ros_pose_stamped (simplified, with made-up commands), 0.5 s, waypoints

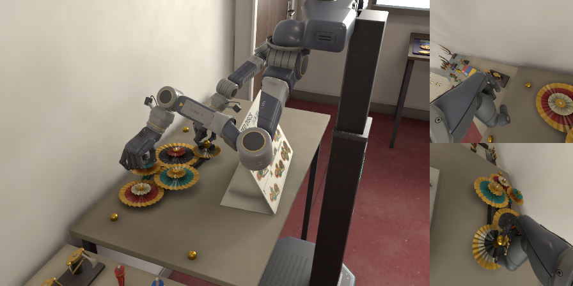R 418 54 863, 0 1 -100, 52 85 1, 11, tips 14 28 107, 18 64 108, 7 45 63, -10 43 56, -22 42 51. L 443 480 1004, -1 0 -100, -54 -84 0, 19, tips 16 -23 107, 17 -71 108, 6 -43 74, -10 -40 66, -21 -39 59. Base. Camera -201 1402 1735, 34 -79 -50, -92 -40 0
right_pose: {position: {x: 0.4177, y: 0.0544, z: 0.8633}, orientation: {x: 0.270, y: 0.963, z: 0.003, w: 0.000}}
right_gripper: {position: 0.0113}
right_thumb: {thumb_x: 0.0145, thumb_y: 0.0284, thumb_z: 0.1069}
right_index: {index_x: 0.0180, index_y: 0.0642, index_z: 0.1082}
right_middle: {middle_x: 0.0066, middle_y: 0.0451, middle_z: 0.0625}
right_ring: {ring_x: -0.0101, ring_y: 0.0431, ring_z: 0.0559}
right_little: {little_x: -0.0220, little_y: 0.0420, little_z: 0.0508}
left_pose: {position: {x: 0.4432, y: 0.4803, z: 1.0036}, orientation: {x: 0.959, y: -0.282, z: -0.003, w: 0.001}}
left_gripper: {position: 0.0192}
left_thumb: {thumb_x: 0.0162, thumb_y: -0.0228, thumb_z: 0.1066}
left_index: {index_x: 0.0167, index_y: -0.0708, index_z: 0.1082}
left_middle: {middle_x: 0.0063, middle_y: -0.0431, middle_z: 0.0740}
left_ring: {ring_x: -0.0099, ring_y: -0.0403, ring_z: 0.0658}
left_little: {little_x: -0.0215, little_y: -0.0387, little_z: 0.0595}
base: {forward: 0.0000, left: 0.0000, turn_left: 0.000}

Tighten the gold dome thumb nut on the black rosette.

right_pose: {position: {x: 0.4175, y: 0.0553, z: 0.8619}, orientation: {x: 0.114, y: 0.993, z: 0.002, w: -0.002}}
right_gripper: {position: 0.0214}
right_thumb: {thumb_x: 0.0155, thumb_y: 0.0210, thumb_z: 0.1080}
right_index: {index_x: 0.0169, index_y: 0.0715, index_z: 0.1083}
right_middle: {middle_x: 0.0066, middle_y: 0.0441, middle_z: 0.0676}
right_ring: {ring_x: -0.0101, ring_y: 0.0431, ring_z: 0.0589}
right_little: {little_x: -0.0214, little_y: 0.0416, little_z: 0.0511}
left_pose: {position: {x: 0.4434, y: 0.4805, z: 1.0033}, orientation: {x: 0.959, y: -0.282, z: -0.003, w: 0.001}}
left_thumb: {thumb_x: 0.0163, thumb_y: -0.0228, thumb_z: 0.1066}
left_index: {index_x: 0.0166, index_y: -0.0715, index_z: 0.1081}
left_middle: {middle_x: 0.0063, middle_y: -0.0436, middle_z: 0.0734}
left_ring: {ring_x: -0.0099, ring_y: -0.0404, ring_z: 0.0658}
left_little: {little_x: -0.0208, little_y: -0.0389, little_z: 0.0586}
base: {forward: 0.0000, left: 0.0001, turn_left: 0.000}
